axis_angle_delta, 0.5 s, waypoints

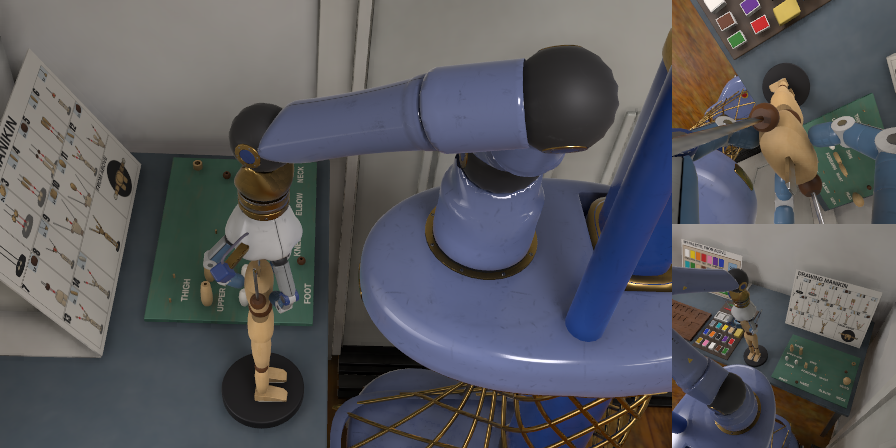R 362 122 264, 1 3 -100, 52 -86 -2, 43, tips 0 -30 133, 28 15 133, -23 14 132. Base. Camera 315 808 1160, -4 -66 -75, -100 1 5

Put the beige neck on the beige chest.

position: 0.0 0.0 2.6; gripper: 4.4; thumb: 0.0 -0.2 0.0; index: -0.6 -0.2 0.0; middle: -0.5 0.2 0.2
base: 0.0 0.0 0.0
